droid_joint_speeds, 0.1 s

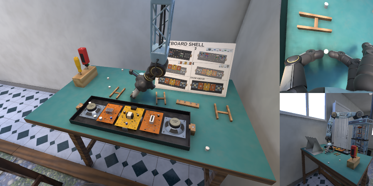R joints 27 88 11 83 52 31 -84, 673 -28 10, 9 59 -80, 98 8 17, 13, tips 0 -20 157, 30 113 166, 0 16 160, -30 111 168. Torso joints 908. Base. Camera 87 -413 523, 69 41 -60, 48 -88 -4

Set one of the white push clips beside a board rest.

[0.00, 0.00, 0.00, 0.00, 0.00, 0.00, 0.00, 0.87, 0.000, 0.000, 0.000, 0.000, 0.000, 0.000, 0.000, 0.009, 0.000, 0.000, 0.000, 0.000, 0.000, 0.000, 0.000, 0.00]
